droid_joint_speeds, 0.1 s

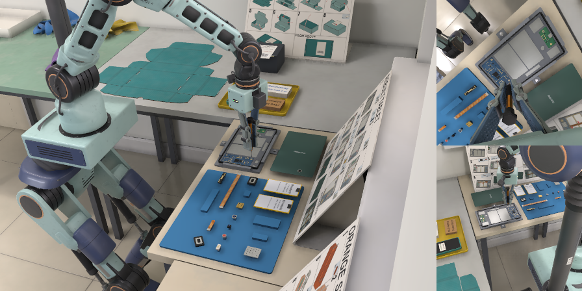R joints 12 34 35 107 -26 48 -121, 487 123 851, 0 0 -100, 39 92 0, 11. Torso joints 283. Base. Camera 889 -959 1642, -35 75 -57, 93 37 -8

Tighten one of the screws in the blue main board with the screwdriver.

[-0.01, 0.01, -0.01, 0.00, 0.00, -0.01, 0.00, 0.96, 0.000, 0.000, 0.000, 0.00]
